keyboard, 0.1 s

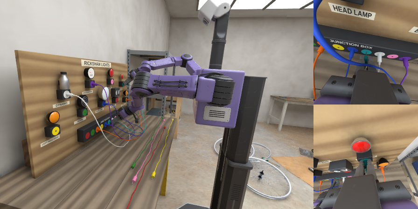R -239 114 1204, -76 64 16, 21 0 98, 12. L -265 350 960, -75 64 15, 20 1 98, 12. Base. Camera 435, 1 22 97, 100 -6 0

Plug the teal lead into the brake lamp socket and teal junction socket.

R> a4 f1 w1 x12 L> a6 f1 w1 x12
